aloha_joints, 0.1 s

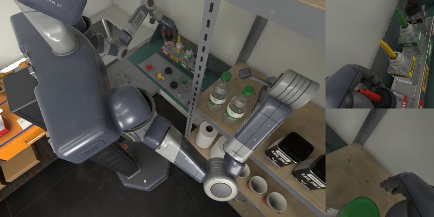R joints 63 69 -42 94 70 -99 -6, 493 -356 1230, 0 0 -100, 94 34 0, 96, tips 15 -12 123, 21 106 124, 4 106 125, -13 107 122, -28 104 102. L joints 40 47 -24 68 47 -87 -48, 584 339 1036, 0 1 -100, -80 59 1, 37, tips 20 -21 124, 24 -73 126, 5 -72 125, -10 -43 56, -22 -42 51. Torso joints 716. Base. Camera 59 -432 1744, 23 43 -87, 82 -57 -7
[0.695, 0.825, -0.421, 1.179, 0.821, -1.516, -0.836, 0.38, 0.020, -0.021, 0.124, 0.024, -0.073, 0.126, 0.005, -0.072, 0.125, -0.010, -0.043, 0.056, -0.022, -0.042, 0.051, 1.101, 1.212, -0.731, 1.639, 1.217, -1.735, -0.113, 1.00, 0.015, -0.012, 0.123, 0.021, 0.106, 0.124, 0.004, 0.106, 0.125, -0.013, 0.107, 0.122, -0.028, 0.104, 0.102, 0.716, 0.000, 0.000, 0.000]

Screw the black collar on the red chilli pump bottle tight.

[0.693, 0.854, -0.419, 1.125, 0.874, -1.544, -0.946, 0.23, 0.009, -0.054, 0.112, 0.022, -0.055, 0.121, 0.006, -0.056, 0.120, -0.010, -0.043, 0.056, -0.021, -0.042, 0.051, 1.100, 1.212, -0.732, 1.639, 1.217, -1.735, -0.113, 1.00, 0.015, -0.012, 0.123, 0.021, 0.106, 0.124, 0.004, 0.106, 0.125, -0.013, 0.107, 0.122, -0.028, 0.104, 0.102, 0.716, 0.000, 0.000, 0.000]
